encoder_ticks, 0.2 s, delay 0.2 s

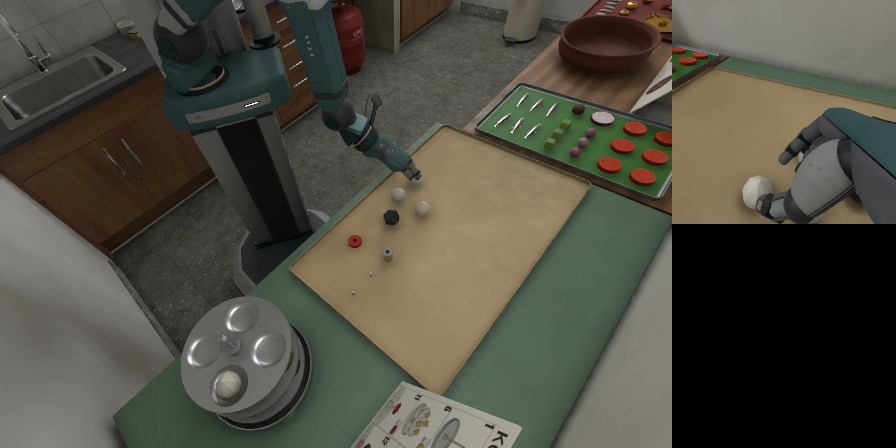R joints -55 49 124 -40 44, 332 442 66, -18 46 -87, 93 36 0, 25, tips 15 19 125, 15 75 125, 6 43 74. Torso joints 731. Camera 931 201 705, -61 3 -79, 23 96 -14
1426,2610,3460,1599,2548,25,15,19,125,15,75,125,6,43,74,731

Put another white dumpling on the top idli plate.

1420,2642,3435,1591,2548,33,15,14,125,15,80,125,6,44,74,731
